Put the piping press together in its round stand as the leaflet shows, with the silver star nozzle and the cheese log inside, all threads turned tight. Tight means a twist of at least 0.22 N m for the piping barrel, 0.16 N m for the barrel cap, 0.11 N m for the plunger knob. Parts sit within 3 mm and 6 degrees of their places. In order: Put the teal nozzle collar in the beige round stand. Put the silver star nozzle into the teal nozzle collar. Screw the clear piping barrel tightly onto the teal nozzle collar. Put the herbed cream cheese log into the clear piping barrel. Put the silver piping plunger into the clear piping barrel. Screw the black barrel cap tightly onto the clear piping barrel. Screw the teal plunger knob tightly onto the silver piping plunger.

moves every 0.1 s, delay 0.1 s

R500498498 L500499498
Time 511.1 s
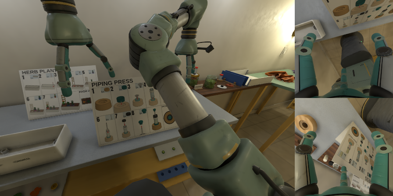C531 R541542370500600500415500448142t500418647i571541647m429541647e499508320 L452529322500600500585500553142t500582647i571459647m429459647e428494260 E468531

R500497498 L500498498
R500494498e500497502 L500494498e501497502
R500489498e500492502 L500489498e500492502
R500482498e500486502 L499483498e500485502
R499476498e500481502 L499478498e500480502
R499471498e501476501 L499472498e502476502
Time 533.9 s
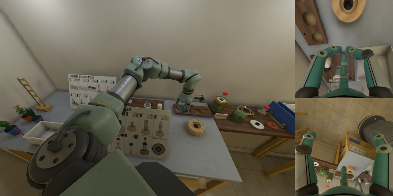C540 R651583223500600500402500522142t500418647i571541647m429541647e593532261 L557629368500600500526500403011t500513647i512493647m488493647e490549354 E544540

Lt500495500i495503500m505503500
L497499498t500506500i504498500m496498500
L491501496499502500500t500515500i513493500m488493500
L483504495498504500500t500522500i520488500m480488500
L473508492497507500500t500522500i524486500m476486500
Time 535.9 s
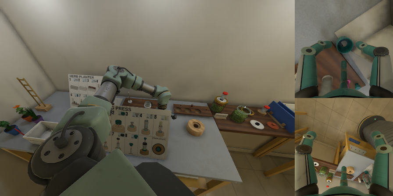C540 R651583223500600500402500522142t500418647i571541647m429541647e593532261 L520654355497598481486481403070t500543647i537479647m463478647e460562358 E544540

L499500498
hold
hold
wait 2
L500508497
L500516496t500495500i496502500m504502500
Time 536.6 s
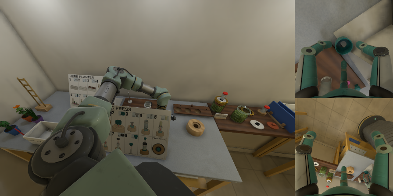C540 R651583223500600500402500522142t500418647i571541647m429541647e593532261 L520655354497598481486481403070t500543647i537479647m463478647e460562358 E544540

L499522494i495502500m505503500
L499521495t500494500i495502500
L499514495t500494500i495503500m505503500
Lt500494500i495503500m505503500
L500501498t500494500i495503500m505503500
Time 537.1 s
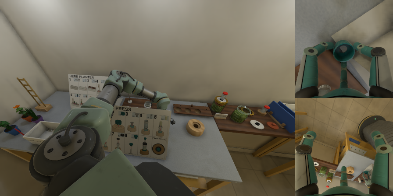C540 R651583223500600500402500522142t500418647i571541647m429541647e593532261 L520663353497598481486481403057t500535647i532482647m468481647e461567357 E544540

Lt500499500i499500500m505503500
Lt500496498i495503498m505503498
Lt500490497i488508496m512507496
Lt500483494i480512492m518511492
Lt500483494i479512492m520511492
hold
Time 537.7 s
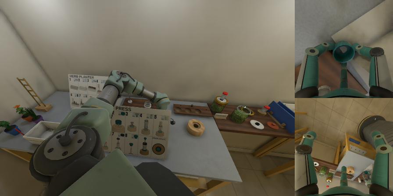C540 R651583223500600500402500522142t500418647i571541647m429541647e593532261 L520663353497598481486481403051t500533647i530483647m471483647e461568357 E544540

hold
L502488502i480513492
L508477505
L522463508500499500500
L537456509
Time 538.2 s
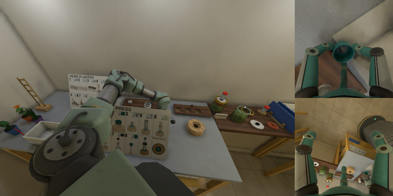C540 R651583223500600500402500522142t500418647i571541647m429541647e593532261 L521661353497598481486481403050t500532646i529483646m472483646e462566358 E544540

L553455508
L564458506500496501500
L572465504500485500500
L574471501501472500500
L572479500501459500500
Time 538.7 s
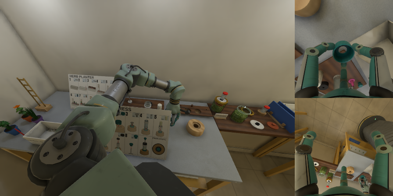C540 R651583223500600500402500522142t500418647i571541647m429541647e593532261 L542644357498598481492481402050t500532646i529483646m472483646e479559357 E544540

L567485499501451500500
L563493498500446499500
L559499497500446499500
L552509495500455499500
L545517494501466499500
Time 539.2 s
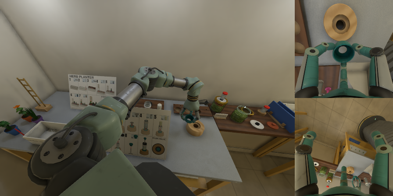C540 R651583223500600500402500522142t500418647i571541647m429541647e593532261 L571639358510598484555481419050t500532646i529483646m472483646e499561350 E544540

L531521495501480500500
L517520496
L506513497
hold
hold
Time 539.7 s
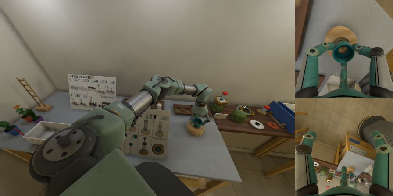C540 R651583223500600500402500522142t500418647i571541647m429541647e592532261 L584646356514598488578482440050t500532646i530483646m472483646e510568344 E544540

L498499499500500499500
hold
hold
hold
hold
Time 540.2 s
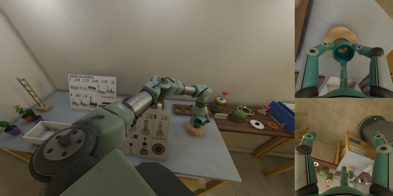C540 R651583223500600500402500522142t500418647i571541647m429541647e592532261 L585647356515598488577481440050t500532646i530483646m472483646e510568344 E544540

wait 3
L497499499
hold
L497499499
hold
hold
L499503499502500501500
L499508499503500502500
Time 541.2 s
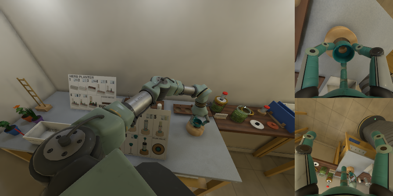C540 R651583223500600500402500522142t500418647i571541647m429541647e592532261 L584647356515598488577481440050t500532646i530483646m472483646e510568344 E544540

L499513499
L499514499
L499509499
hold
hold
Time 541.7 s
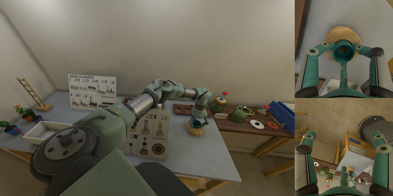C540 R651583223500600500402500522142t500418647i571541647m429541647e592532261 L584652357513599491578484439050t500532646i529483646m472483646e512571342 E544540

hold
Lt500492498i489507497m510506497
Lt500499500i499500500m500500501
L498499499t500501500i501499500m499499500
Lt500502500i502498500m497498500
Lt500503500i503498500m496498500
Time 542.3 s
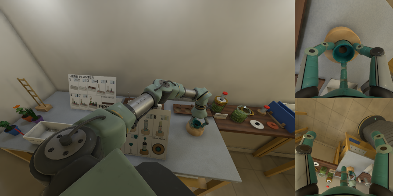C540 R651583223500600500402500522142t500418647i571541647m429541647e592532261 L584652357513599491578484439053t500534647i531482647m471483647e512571342 E544540

Lt500507500i506496500m493496500
Lt500507500i507496500m492496500
Li507496500m492496500
Lm493496501
Li504498500e508496496
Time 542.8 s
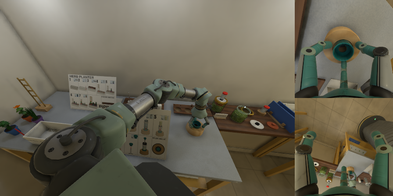C540 R651583223500600500402500522142t500418647i571541647m429541647e592532261 L584652357513599491578484439068t500542647i537479646m464479646e512571342 E544540

Le510493496
Le512488495
L498500498500500500500i501499500e513489494
Li499500500e513488493
Li498501500e514488492
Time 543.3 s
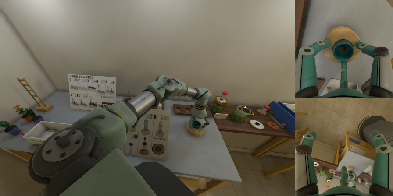C540 R651583223500600500402500522142t500418647i571541647m429541647e592532261 L584652357513599491578484439071t500542647i540477646m463479646e514566341 E544540

L498500499e514488491
Li497501501e514491491
Le513491490
Li497501501
hold
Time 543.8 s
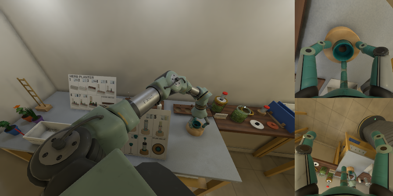C540 R651583223500600500402500522142t500418647i571541647m429541647e592532261 L584652357513599491578484439070t500542647i538478647m462479646e518560339 E544540

Li498501500m498498501
hold
Lm499498501
hold
Lm499498501
L497498499i501500500
L494489500m499498501
L488478502500499500500t500496500i496502500m503501500
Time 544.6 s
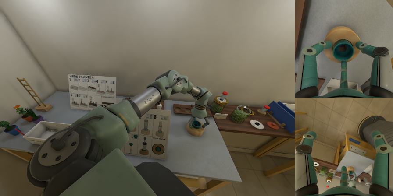C540 R651583223500600500402500522142t500418647i571541647m429541647e592532261 L584652357513599491578484439068t500542647i536479647m463479647e519558338 E544540

L471467508500496501500t500488500i489506499m511507499e470474520
L453462514500494502500t500488500i489506500e451473530
L437465519500492502500t500488500i489506500m511507500e435480536
L429469522501492502500t500499500i499501500m502501500e427488534
L425476524501491503500t500494499i493504498m507504498e428494528
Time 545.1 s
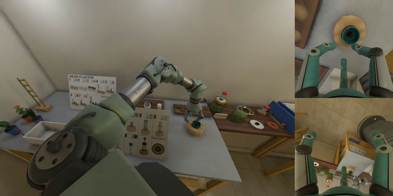C540 R651583223500600500402500522142t500418647i571541647m429541647e592532261 L571641361512599491581486444045t500530647i526485647m472484647e504548348 E544540

L424480525501491503500t500496500i496502500m504502500e428498522
L424482525500491503500m504503500
L423485524500491503500t500499500i499500500m500501500e432498510
L423487523500490504500t500493498i492505497m508505497e434500505
L423488523501490504500t500499500i500501500m502501500e436502501
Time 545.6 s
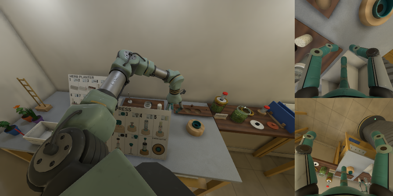C540 R651583223500600500402500522142t500418647i571541647m429541647e593532261 L540632372509599494589489455034t500524647i521487647m478487647e472544357 E544540

L423489524501490503500e436504497
L423490524501491503500t500503501e440505494
L422493524501491503500e442509491
L423494524501491503500m499499500e447511489
L423497524501490503500
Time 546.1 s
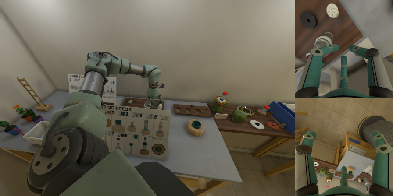C540 R651583223500600500402500522142t500418647i571541647m429541647e593532261 L507628383506600496594493468031t500523646i521489647m480489646e444546356 E544540

L423501524501490503500
L423506524501490503500
L424513523502491503500
L429523522502491503500
L436534519502492503500
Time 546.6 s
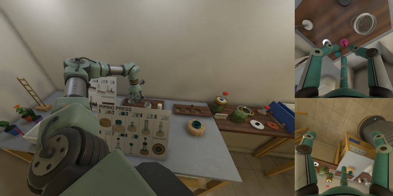C540 R651583223500600500402500522142t500418647i571541647m429541647e593532261 L475630394503600498598497481032t500524646i521489647m479488646e423550349 E544540

L452542514501494502500
L469544509501496502500
L485538504
L494529501
L498517499
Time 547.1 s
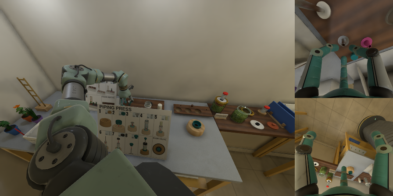C540 R652583223500600500402500522142t500418647i571541647m429541647e594533261 L456647401500600499599500490032t500524646i521489647m479488646e421557348 E544540

hold
hold
hold
hold
hold
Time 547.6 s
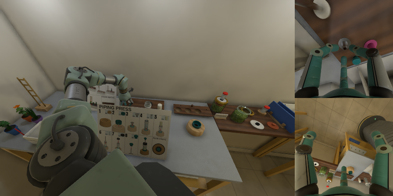C540 R651583223500600500402500522142t500418647i571541647m429541647e594532261 L455652401500600500599500490032t500524646i521489647m479488646e422558348 E544540

hold
hold
hold
L502498497
hold
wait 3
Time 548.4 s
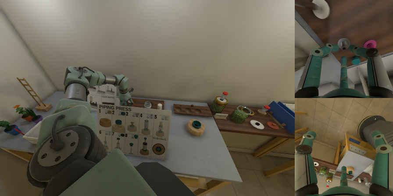C540 R651583223500600500402500522142t500418647i571541647m429541647e594532261 L456652401500600500599500490032t500524646i521489647m479488646e422558348 E544540

L501507498
L501516497t500496500i496502500m503502500
L501522497t500495500i495502500m504502500
L500521498t500495500m504502500
L500514498t500495500i495502500m504502500
Lt500495500i496503500m504502500
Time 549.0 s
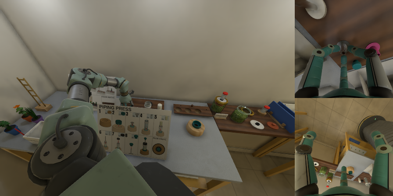C540 R651583223500600500402500522142t500418647i571541647m429541647e594532261 L456658400500600500599500490024t500519647i517490647m482490646e424561349 E544540

Lt500495500i496503500m504502500
Lt500497500i498501500m504503500
L500498498500500499500t500498499i496502498m503502499
Lt500495497i491505495m507504496
Lt500491495i488507493m511506493
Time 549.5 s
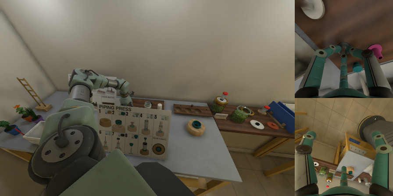C540 R651583223500600500402500522142t500418647i571541647m429541647e593532261 L456660400500600500599500490017t500515647i514492647m485491647e425562350 E544540

Lt500493496i490505495m509505495
hold
Lm508505496
Li491505495
hold
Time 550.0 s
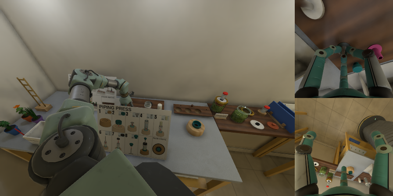C540 R651583223500600500402500522142t500418647i571541647m429541647e594532261 L456660400500600500599500490015t500515646i513492646m486492646e425562350 E544540

R498498502501499501500t500508500i493496500m507496500 L501492498
R496496508503498503500t500512500i490494500m510494500 L503480497
R492494518506495506500t500511500i490494500m510494500 L512465494498500497500
R488492528510493509500t500509499i491495499m509495499 L525452489494500494500
R485489537513491511500t500506500i491495500m509495500 L540444483491500491500
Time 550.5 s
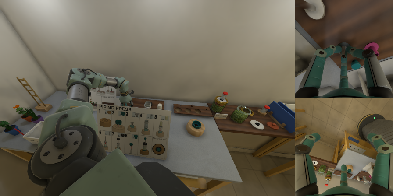C540 R650582226497600503402497519125t500429647i561535647m439535647e593530260 L457655400501600499599499490015t500515646i513492646m486492646e423560349 E544540

R483488545516489513500t500505500i490495500m509495500 L549443479488500489500
R482487549517488514500t500505500i490494500m510494500 L556444477487500487500t500492497i490506495m510505495
R481487551519488514500t500507500i490494500m510494500 L559448476486500486500
R480486551519489513500t500508500i490494500m510494500 L561450475486500486500
R480486551520489513500t500508500i490494500m510494500 L562452474485500485500
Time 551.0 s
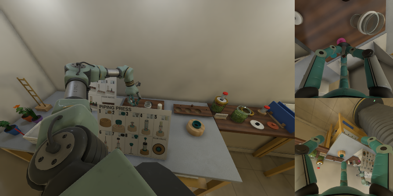C540 R643578245478595522403477501098t500438647i547527647m452527647e591519257 L478633392517597484598481491015t500515646i513492646m486492646e424554349 E544540

R479486551521489512500t500508500i490494500m510494500 L563453473485500485500
R479486551521489512500t500508500i490494500m510494500 L563454473485500485500
R480486552522490511500t500509500i496497500m505498500 L564455473485500485500e531494511
R480487552522491511500t500511500i495497500m505497500 L564456473485500485500e532493510
R480487552523492511500t500512500 L565457474485500484500
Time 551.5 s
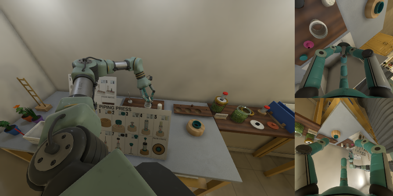C540 R634572269457579543410463477069t500451647i534519647m466520647e590512253 L505614381537586464592460498015t500515646i513492646m486492646e433551353 E544540

R479488551523492510500t500502500i495498499m505497499 L565458473485500484500
R479487551523492509500t500510497i485492495m515491495 L565459473485500484500
R479487551524493509500t500502499i498499499m502499499 L565459472485500484500
R479487551524494509500t500511498i491495497m509495497 L565460472485500484500
R479488551524495509500t500500501i507504502m492504502 L566460472485500484500
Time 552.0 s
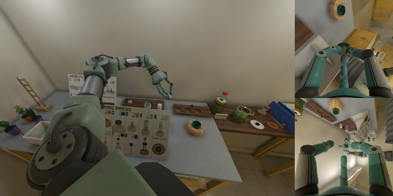C540 R624566292441555559420463454044t500464645i524514644m476514644e592513252 L533596369554566447581441508015t500515646i513492646m486492646e446550356 E544540

R479488552524495509500 L566460473485500484500
R479488552525496508500 L566460472485500484500e547506503
R480488549524497508500t500498501i504502501 L566460472485499485500e547508501
R481489545522498507500 L566460472485499485500e550509499
R483490539520499506500 L565460472485499484500
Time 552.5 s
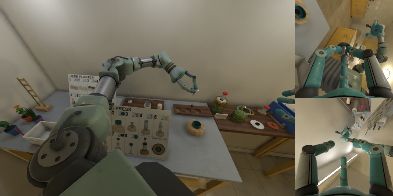C540 R615561315431525568428473437054t500464646i530518646m469517646e592521257 L561579358565539435566428523015t500515646i513492646m486492646e463553358 E544540

R485491533517500505500 L565460472485500484500
R488493525514500505500 L561463473486500485500
R490494518510500504500 L554466475487500487500
R494496510507500502500 L543473480490499490500
R496497504 L532480484492499492500
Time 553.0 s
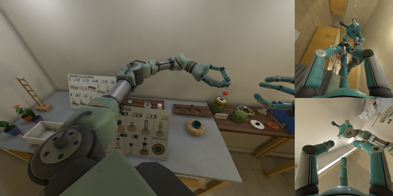C540 R610557330429503570431483430056t500464647i531518646m469517646e590530262 L588562347570510430550422538015t500515646i513492646m486492646e483557355 E544540

L520486489495499495500
L510492493
hold
hold
L500499497500500499500
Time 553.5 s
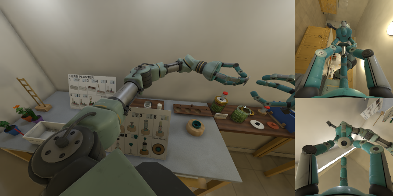C540 R609556332429500570431485430056t500464647i531518646m469517646e589532263 L597556344571500430544422545015t500515646i513492646m486492646e491559353 E544540

hold
hold
L499498497
hold
hold
hold
